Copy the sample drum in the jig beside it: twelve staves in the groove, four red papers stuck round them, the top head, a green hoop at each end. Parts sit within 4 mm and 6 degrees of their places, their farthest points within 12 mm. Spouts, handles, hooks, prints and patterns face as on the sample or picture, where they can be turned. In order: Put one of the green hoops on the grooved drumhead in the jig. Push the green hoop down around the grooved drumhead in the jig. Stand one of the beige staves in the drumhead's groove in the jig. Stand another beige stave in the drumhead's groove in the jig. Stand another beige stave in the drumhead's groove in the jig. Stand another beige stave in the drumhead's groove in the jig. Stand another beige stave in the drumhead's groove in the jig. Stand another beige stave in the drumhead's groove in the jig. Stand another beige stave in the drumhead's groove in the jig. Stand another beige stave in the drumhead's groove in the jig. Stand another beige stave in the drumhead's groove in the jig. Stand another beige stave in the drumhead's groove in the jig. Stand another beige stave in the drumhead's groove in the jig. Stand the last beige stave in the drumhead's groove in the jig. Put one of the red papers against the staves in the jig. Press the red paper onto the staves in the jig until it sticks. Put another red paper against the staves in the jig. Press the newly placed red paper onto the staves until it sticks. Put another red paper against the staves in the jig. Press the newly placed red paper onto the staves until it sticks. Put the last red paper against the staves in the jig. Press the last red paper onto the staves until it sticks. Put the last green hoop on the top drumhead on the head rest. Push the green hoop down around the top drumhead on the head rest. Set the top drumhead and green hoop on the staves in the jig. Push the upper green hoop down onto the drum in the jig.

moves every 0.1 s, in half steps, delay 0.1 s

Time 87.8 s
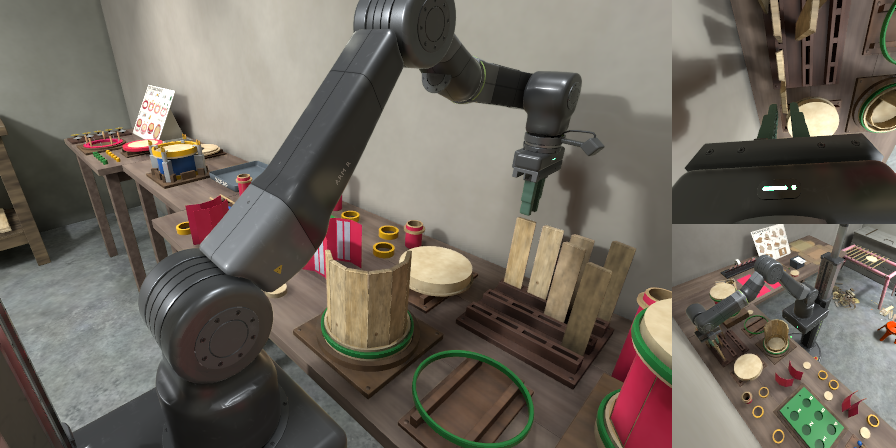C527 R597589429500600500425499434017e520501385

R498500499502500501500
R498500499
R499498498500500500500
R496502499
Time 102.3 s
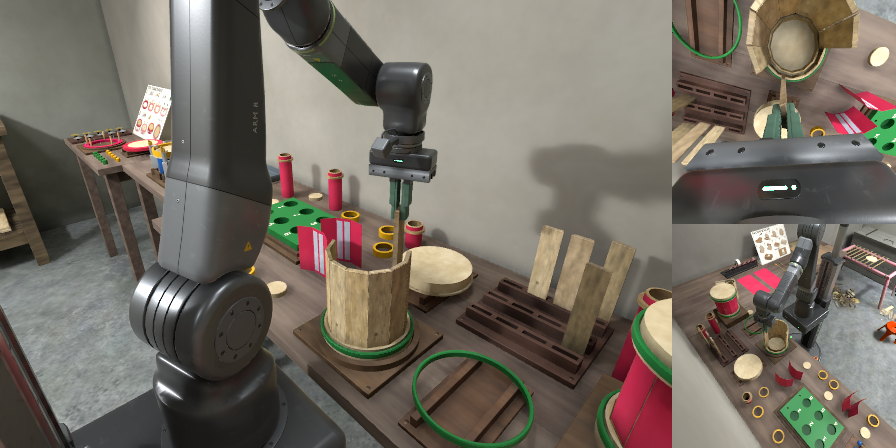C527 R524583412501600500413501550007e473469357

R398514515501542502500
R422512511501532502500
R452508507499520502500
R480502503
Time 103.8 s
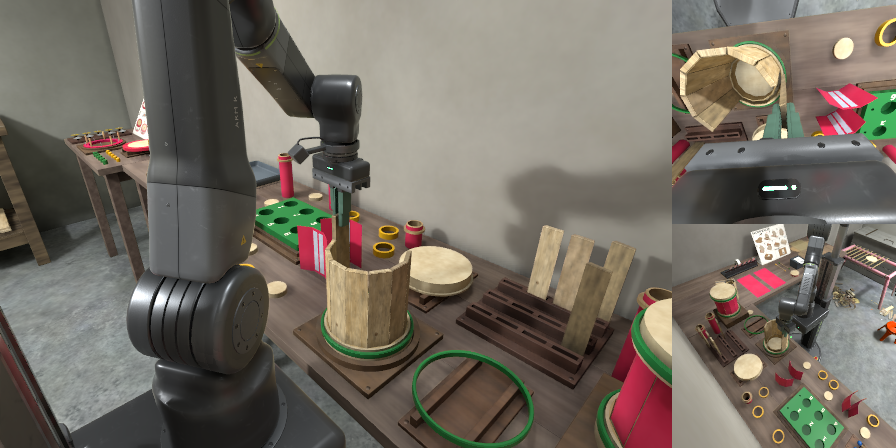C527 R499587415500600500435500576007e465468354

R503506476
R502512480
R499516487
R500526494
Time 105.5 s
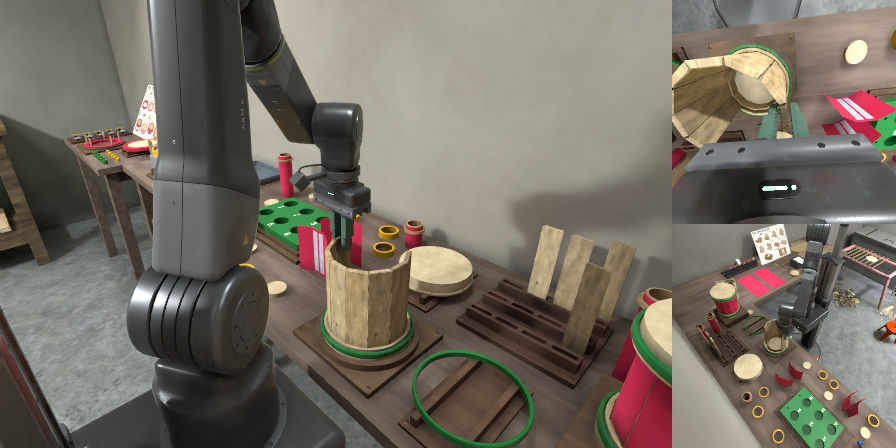C527 R499597411500600500435500576017e467469359

R501492498
R501484498
R500474500
R502466499500498500500
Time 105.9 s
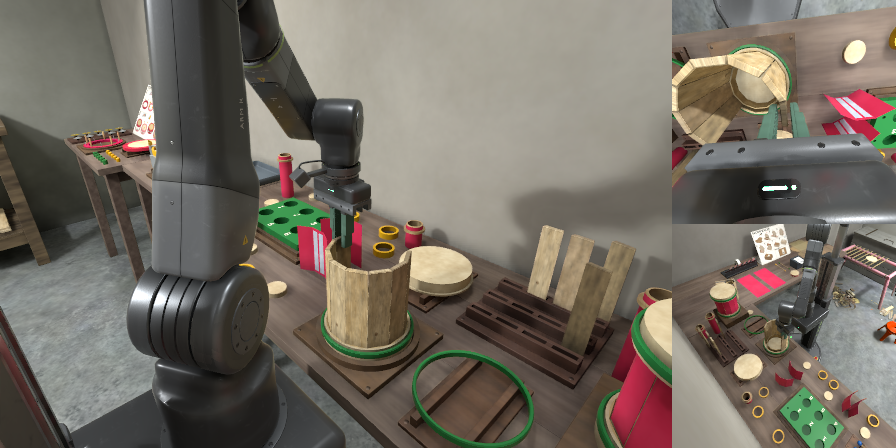C527 R500595411500600500435500576017e467469358

R517464499500492500500
R537468500500484500500
R571482506500470500500
R600494508500458500500
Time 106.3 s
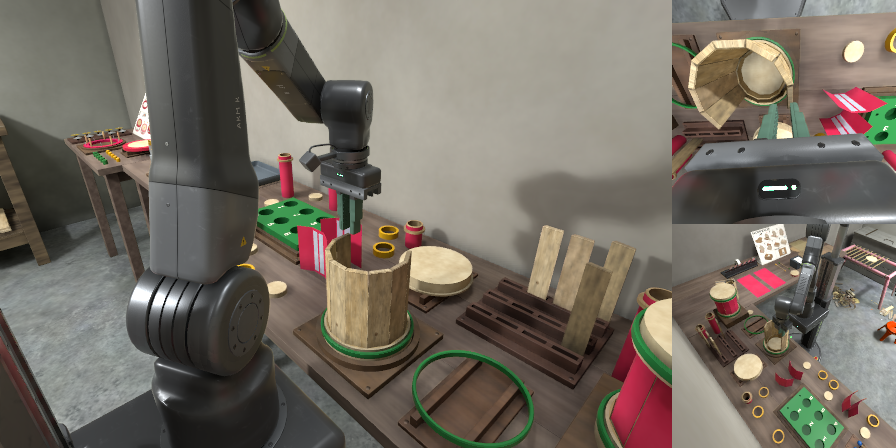C527 R505588412500600500428500569017e466468354

R619500507500450500500
R627500507501446498500
R631502508499444498500
R631502508499444498500
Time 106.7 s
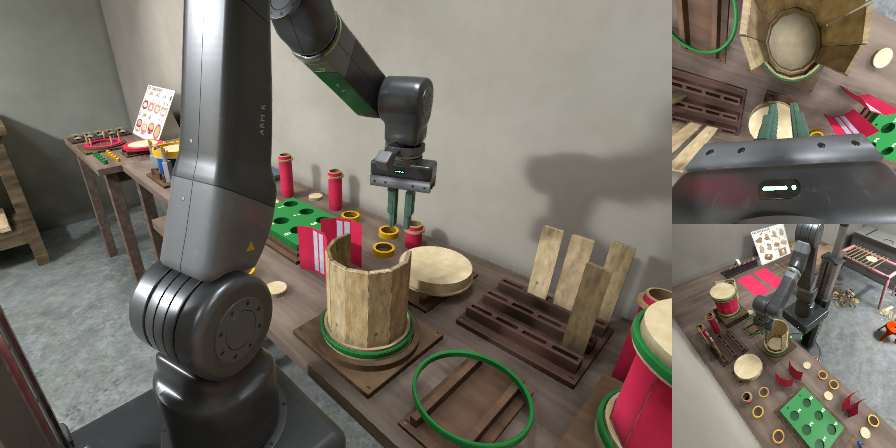C527 R531588413499600500407499538017e477471362

R631500508501444498500
R629500508501444498500
R629500508501444498500
R629500508500444500500
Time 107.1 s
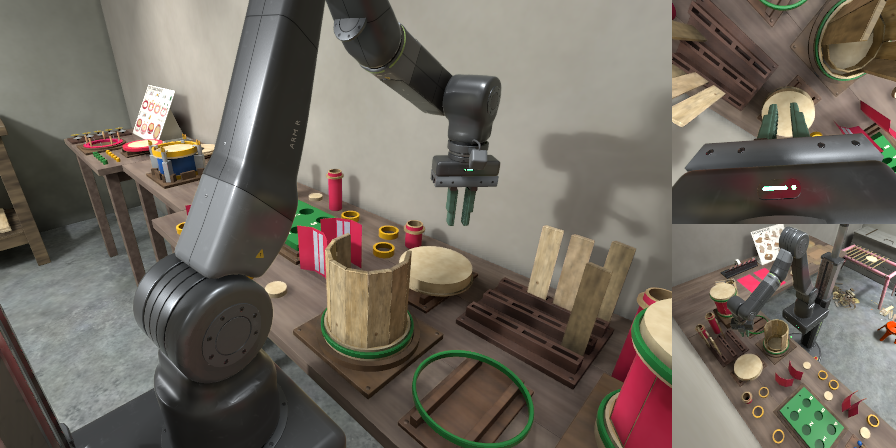C527 R560588416500600500400500497017e493478371

R629500508500444500500
R627500507501444498500
R623500506501446498500
R615500506501450498500
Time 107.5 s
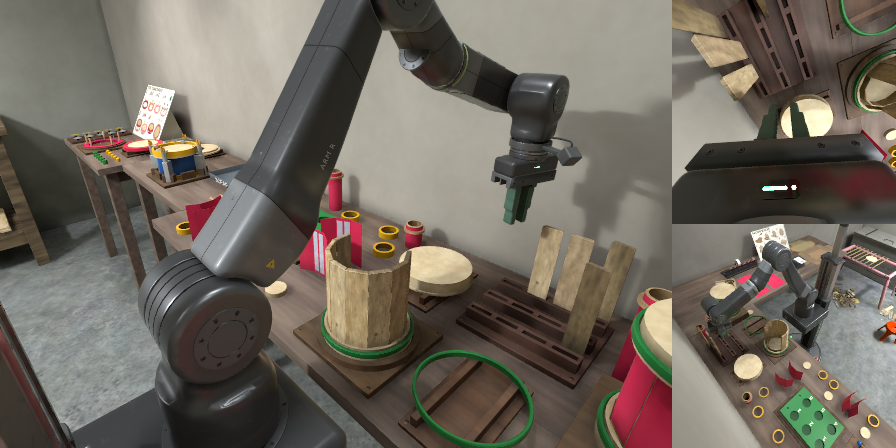C527 R588588417499600500410499456017e511490377

R590500505501460498500
R562498503501470498500
R530498502501484498500
hold
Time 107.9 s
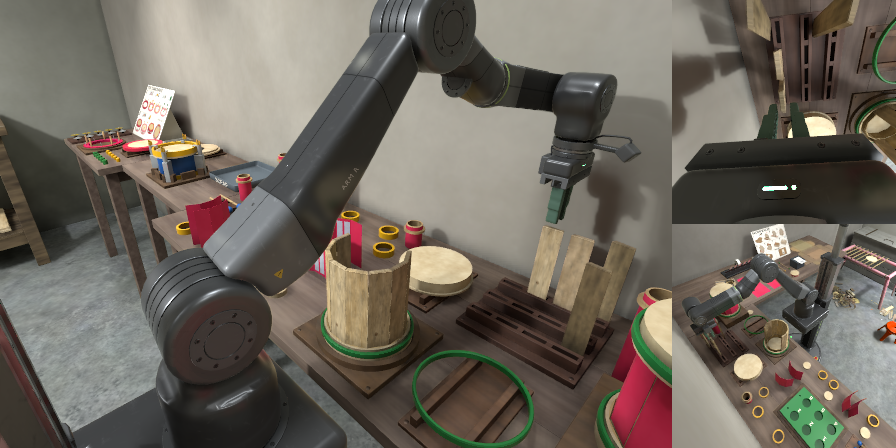C527 R606588418499600500425499433017e525502381

hold
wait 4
R496498499
hold
hold
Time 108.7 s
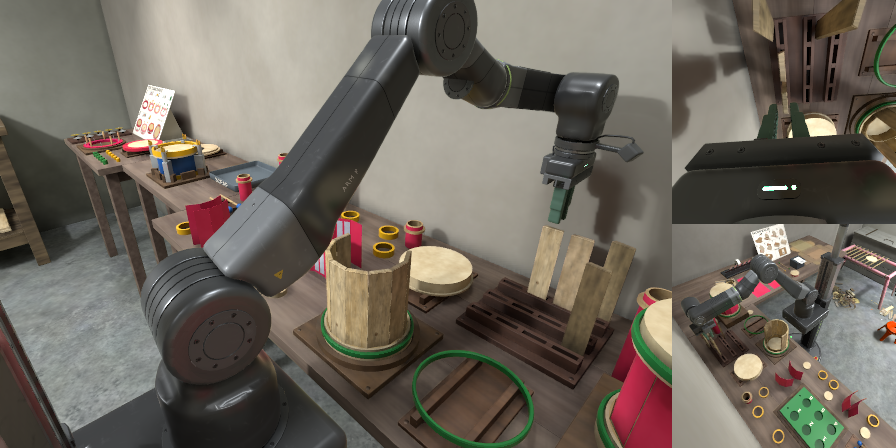C527 R606589419500600500426500433017e525503381

hold
R496520499
R497540497
R497546497
R497536497
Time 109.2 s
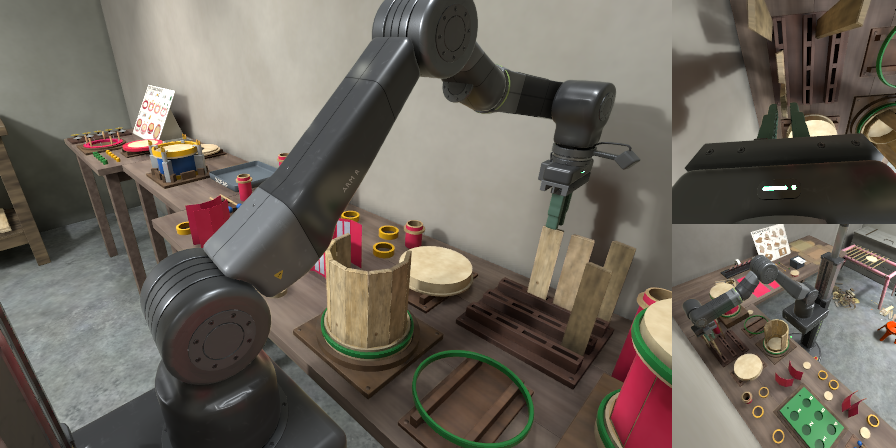C527 R606593418500600500426500433017e526504382

R498522499
R498506499
R498498499
hold
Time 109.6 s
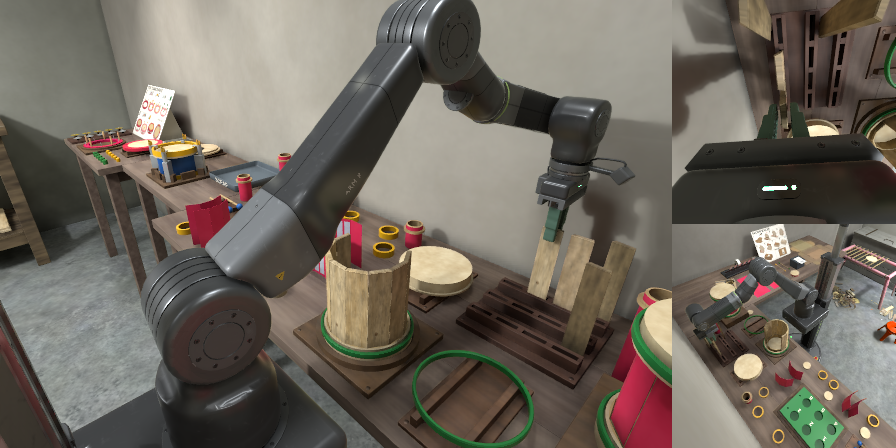C527 R606599418500600500426500433017e527505382

R498498499500502500483
hold
hold
hold
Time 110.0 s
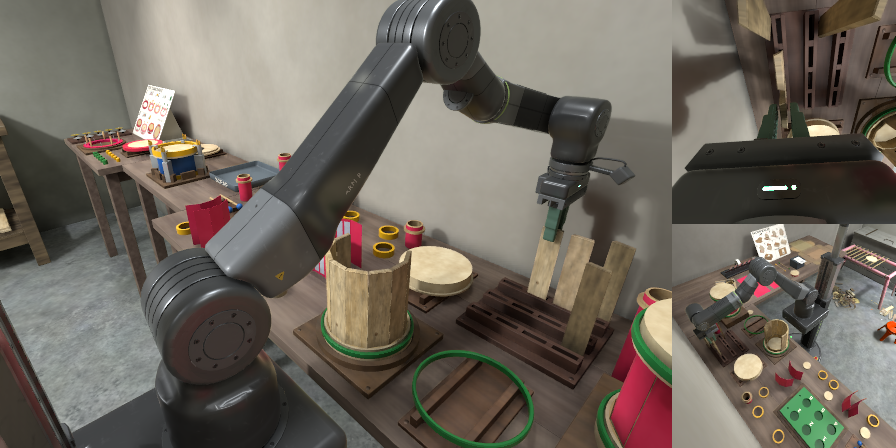C527 R606598418500600500425500434017e527505382

hold
hold
R498496499
R498488499
R498476499
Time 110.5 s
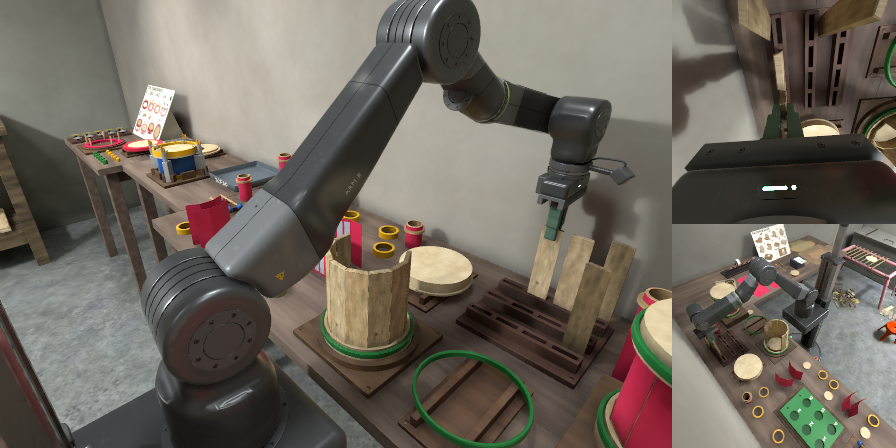C527 R606598418500600500425500434007e527505382

R494452498500502500500
R486432498500506500500
R465424498500520500500
R440430500500536500500
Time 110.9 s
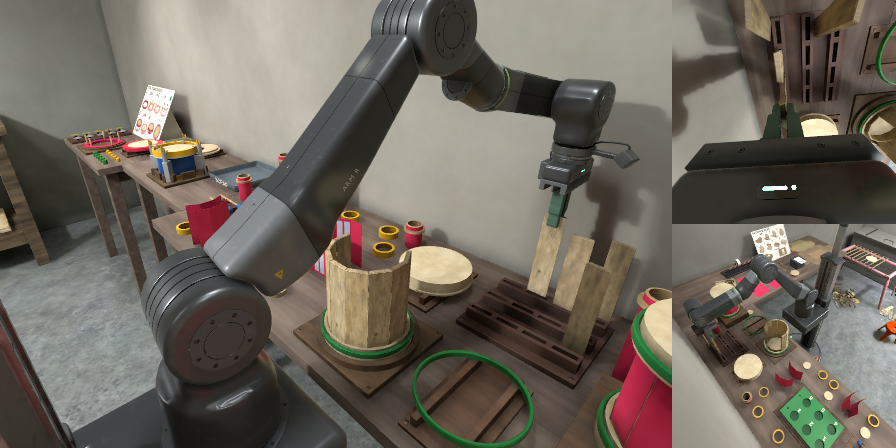C527 R605589418500600500424500435007e524502381

R410454502500554500500
R387480501500568500500
R375500500500576500500
R371508499500580500500
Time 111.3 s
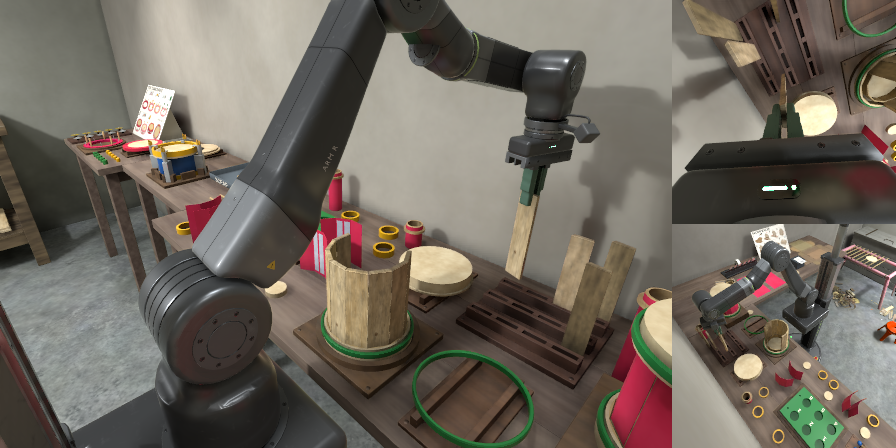C527 R587579418500600500405500469007e510489376

R369512500499582502500
R369510500501582502500
R371510501502582501500
R371510499500582500500
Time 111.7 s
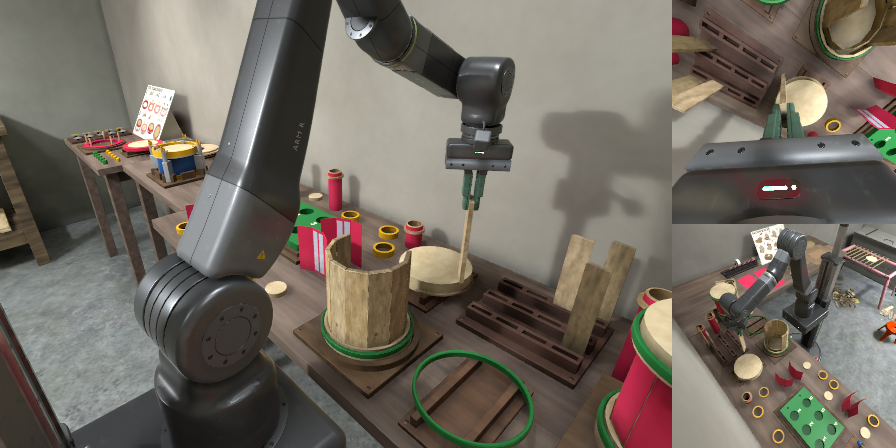C527 R559582419500600500404500528007e493478371

R371512499499582502500
R371512499501582502500
R375510500501578502500
R384508500499574502500
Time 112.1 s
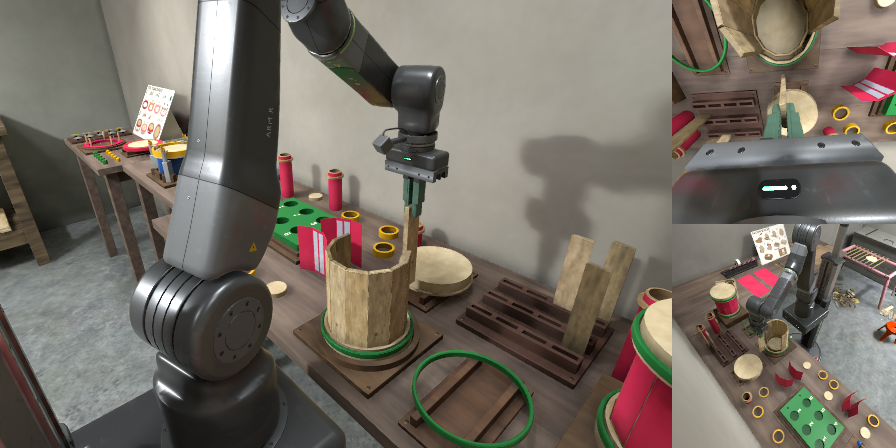C527 R531584419500600500438500578007e478472364

R407506498499560502500
R435504500502542501500
R467502499502522501500
hold
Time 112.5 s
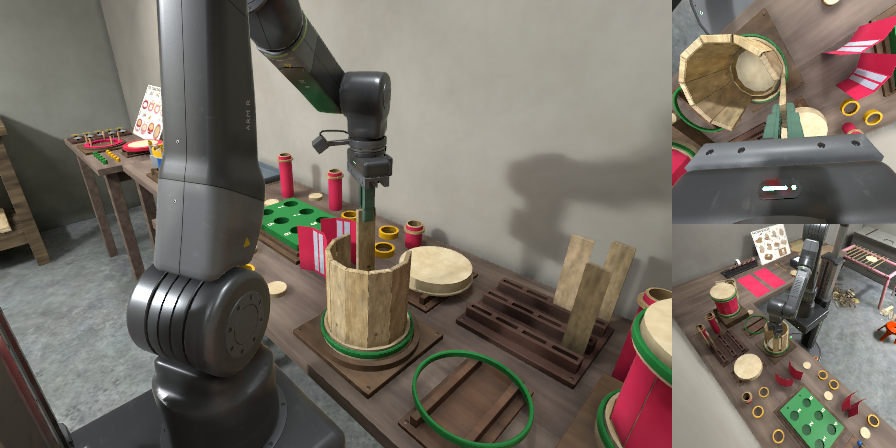C527 R511586419500600500478500597007e469469359

hold
hold
hold
hold
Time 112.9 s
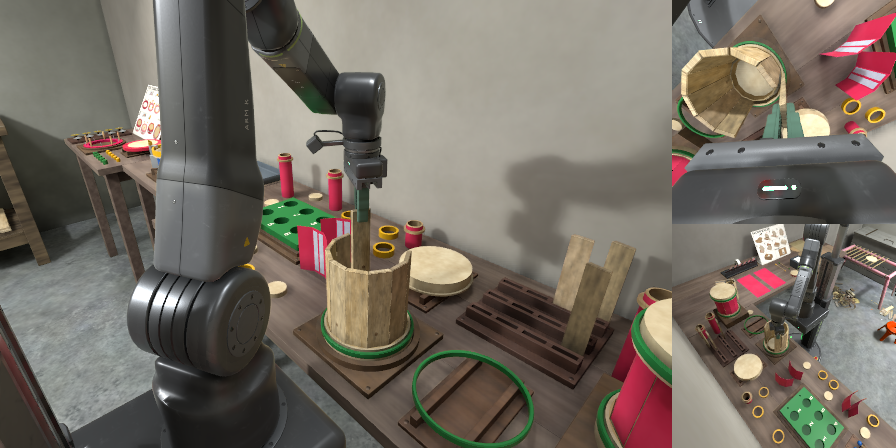C527 R509586419500600500481500598007e469469359

hold
R502500501
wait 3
R493502488500502500500
R490506478
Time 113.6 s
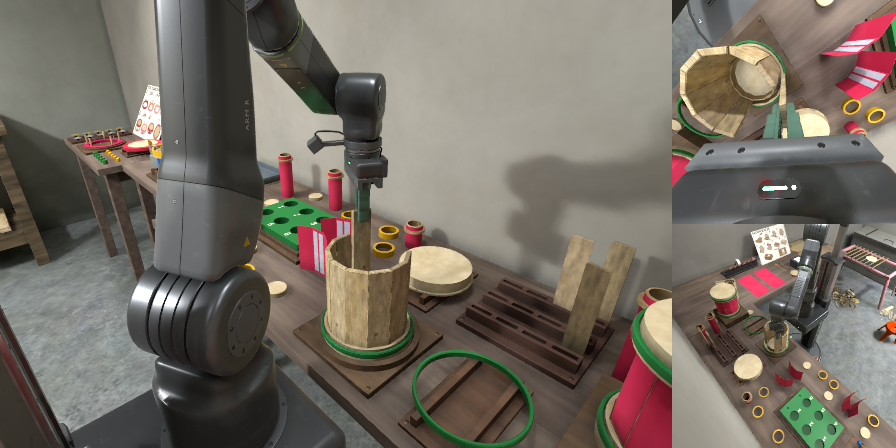C527 R510586419500600500481500598007e469469359

R491512479
R495516488
R499526496
R499534498
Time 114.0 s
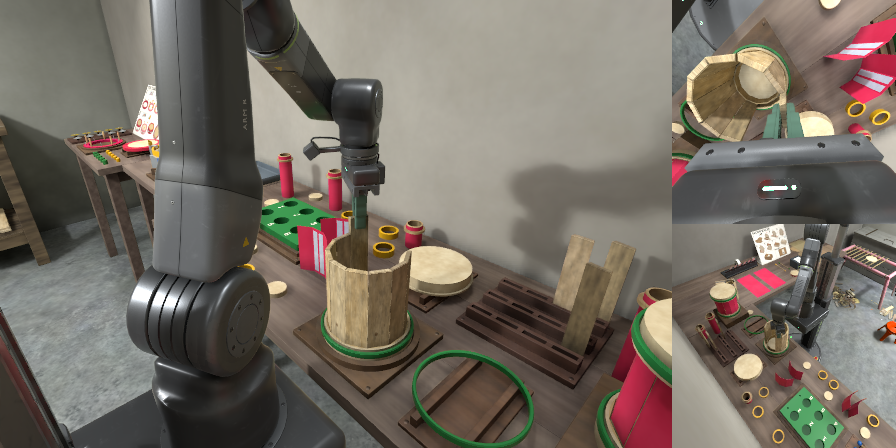C527 R508589415500600500482500598007e469469358

R501536498
R499530498
R499518498
hold
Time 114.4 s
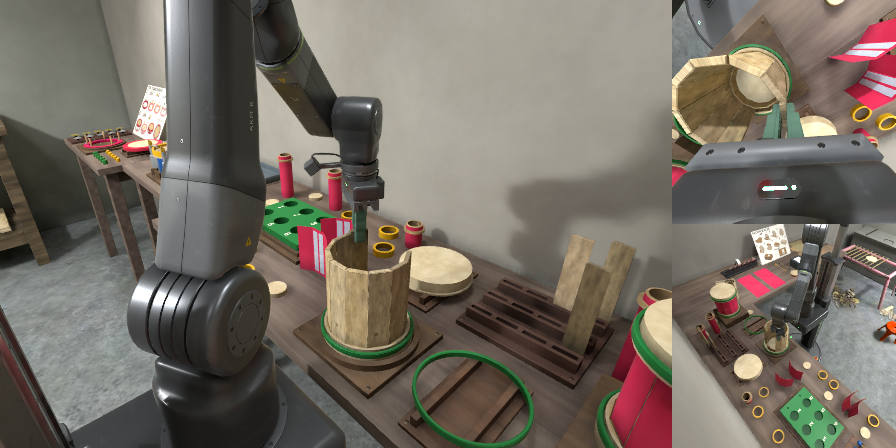C527 R508596415500600500482500598007e471470363

hold
R501500498500500500510
hold
hold
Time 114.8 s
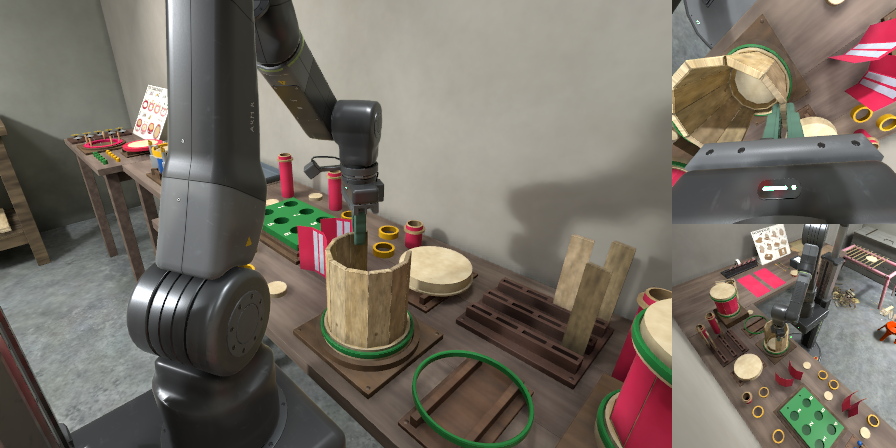C527 R508597415500600500482500598007e471471364

hold
R500498500
R498492499
R499484498
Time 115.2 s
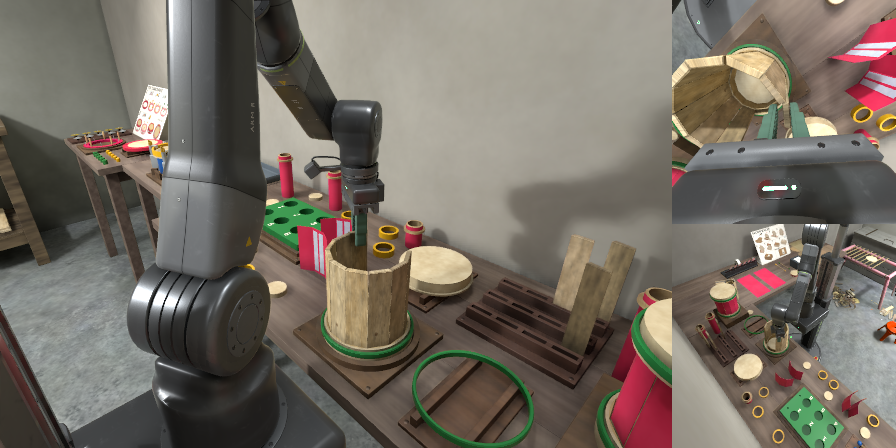C527 R508597415500600500482500598017e471471364

R501472498
R502464499500498500500
R517464492500490500500
R535470485500480500500
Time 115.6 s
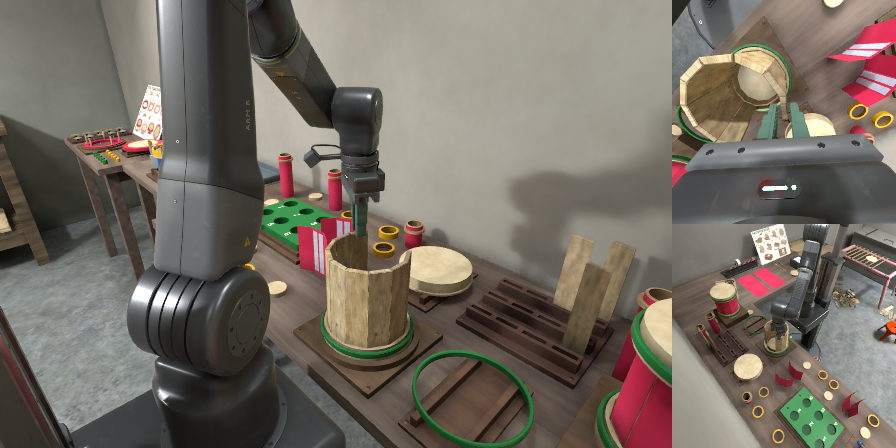C527 R508591415500600500480500598017e469469360

R565482477500464500500
R592494468498448499500
R610500463498438499500
R618500459500434500500
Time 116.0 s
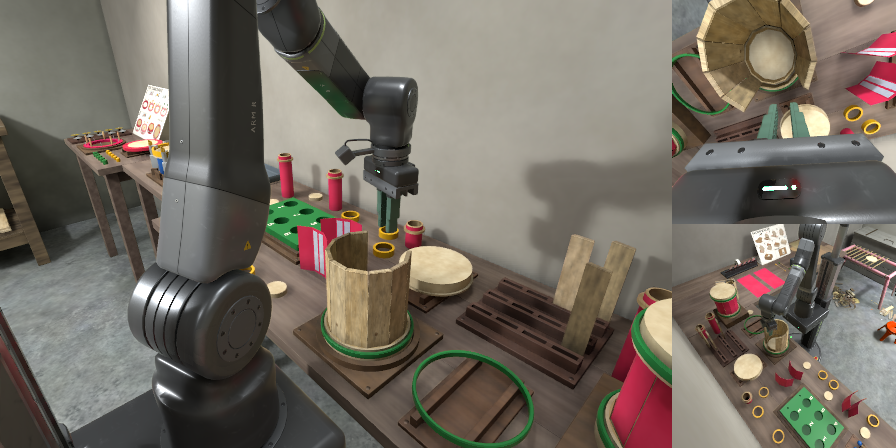C527 R524588410500600500451500587017e473470358

R622500458500432500500
R622502458501430498500
R620502457501430498500
R620500457499430498500
